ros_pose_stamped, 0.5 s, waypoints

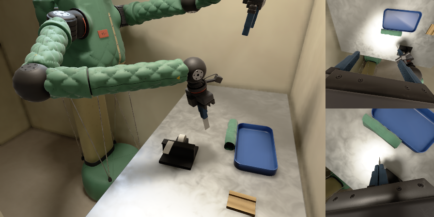R 844 -299 144, 14 26 -95, 84 -54 -2, 1. L 947 -143 453, -18 8 -98, -1 -100 -8, 110. Base. Camera 1059 -1034 579, -42 78 -47, 89 46 -4
right_pose: {position: {x: 0.8440, y: -0.2993, z: 0.1443}, orientation: {x: -0.868, y: -0.473, z: -0.127, w: 0.082}}
right_gripper: {position: 0.0008}
left_pose: {position: {x: 0.9474, y: -0.1433, z: 0.4535}, orientation: {x: -0.995, y: 0.000, z: 0.090, w: 0.040}}
left_gripper: {position: 0.1100}
base: {forward: 0.0000, left: 0.0000, turn_left: 0.000}

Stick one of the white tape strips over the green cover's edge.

right_pose: {position: {x: 0.8567, y: -0.2086, z: 0.1264}, orientation: {x: -0.725, y: -0.649, z: -0.201, w: -0.114}}
right_gripper: {position: 0.0000}
left_pose: {position: {x: 0.9477, y: -0.1435, z: 0.4534}, orientation: {x: -0.995, y: 0.000, z: 0.090, w: 0.040}}
